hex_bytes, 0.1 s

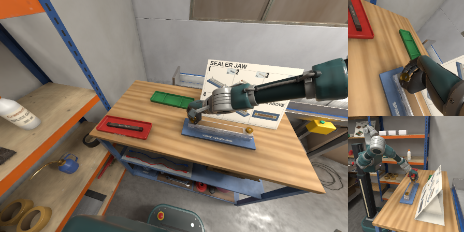R 93 436 362, -1 100 0, -44 0 90, 20, tips 14 30 124, 22 65 125, 3 66 125, -13 61 121, -27 62 109. Base. Camera 518, 0 75 66, 100 0 0

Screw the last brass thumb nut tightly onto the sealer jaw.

8008008007FC801898F1F800800800800800800800800800800800800800800800800800800
